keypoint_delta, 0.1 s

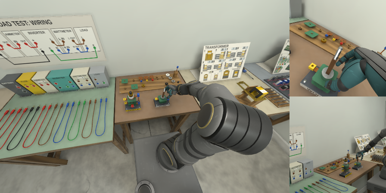R 144 517 418, -38 92 -6, -16 -1 99, 28, tips 13 12 105, 13 67 105, 5 37 63. Base. Head -10 52. Camera 613, 0 79 62, 100 0 0

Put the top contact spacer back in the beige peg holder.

R499499497500500494499500503t500500499i500500500m500500500 B500500500
